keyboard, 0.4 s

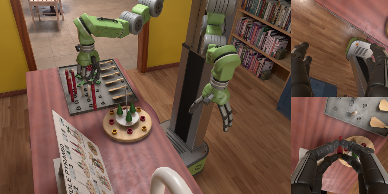R -222 643 951, -2 100 0, 73 2 68, 0, tips 18 -6 146, 18 7 146, -18 11 147, -18 -10 147. L 276 642 724, 0 100 -1, -76 0 64, 126, tips 18 74 147, 18 -74 147, -18 -74 147, -18 74 147. Base. Camera 879, 3 61 79, 100 -4 0

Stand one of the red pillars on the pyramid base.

R> d56 f15 s33 q9
